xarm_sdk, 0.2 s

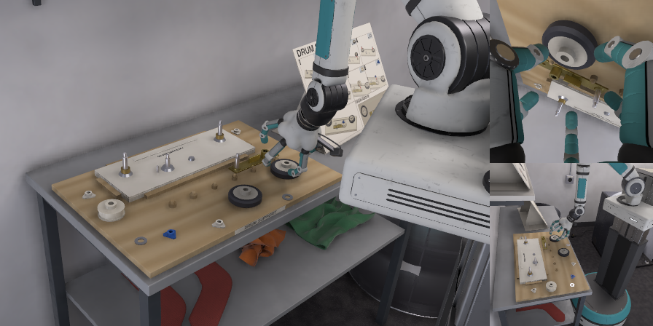R 403 -277 85, 43 -35 -83, 79 59 16, 91, tips 0 -53 147, 50 -16 146, 31 43 147, -32 44 147, -51 -16 147. Base. Camera 43 900 748, 32 -81 -50, -91 -40 7
arm.set_servo_cartesian([402.7, -276.6, 84.5, 169.0, 32.0, 120.7])
arm.set_gripper_position(489)
arm.move_thumb(0.0, -53.1, 146.9)
arm.move_index(50.4, -16.4, 146.4)
arm.move_middle(31.2, 43.2, 146.9)
arm.move_ring(-31.5, 43.8, 146.9)
arm.move_little(-50.6, -16.3, 146.6)
base.move(0.0, 0.0, 0.0)

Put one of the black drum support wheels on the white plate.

arm.set_servo_cartesian([402.2, -278.8, 80.8, 170.1, 28.8, 121.2])
arm.set_gripper_position(490)
arm.move_thumb(0.0, -53.3, 147.0)
arm.move_index(50.7, -16.4, 146.4)
arm.move_middle(31.4, 43.7, 146.9)
arm.move_ring(-31.3, 43.7, 146.9)
arm.move_little(-50.9, -16.3, 146.7)
